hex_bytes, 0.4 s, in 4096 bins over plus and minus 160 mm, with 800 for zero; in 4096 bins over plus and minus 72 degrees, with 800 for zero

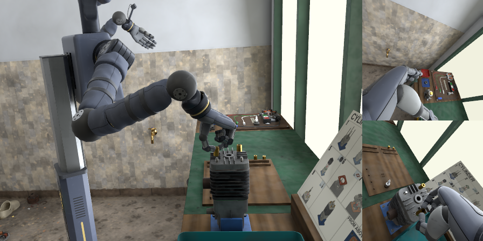R 78 312 815, 0 100 0, 88 0 47, 2, tips 17 34 106, 19 57 109, 6 45 62, -10 42 56, -22 42 51. L -158 21 1869, 82 54 -17, 1 -32 -95, 96, tips 15 12 123, 21 -106 124, 4 -106 125, -13 -107 122, -28 -104 102. Base. Camera 576, -2 26 97, 100 7 0

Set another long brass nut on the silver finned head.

7F980F893800800800FFF800800800800800800800800800800800800800800800800800800800800800000800800800800800800800800800800800800800800800800800800
